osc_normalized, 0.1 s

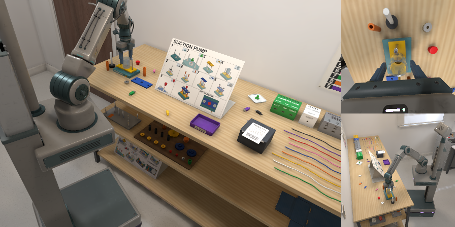R 492 389 87, -1 0 -100, 94 33 -1, 66. Base. Camera -116 -840 751, 49 61 -62, 81 -58 7

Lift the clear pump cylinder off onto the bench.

[0.000, 0.000, 0.000, 0.000, 0.000, 0.000, -0.21, 0.000, 0.000, 0.000]
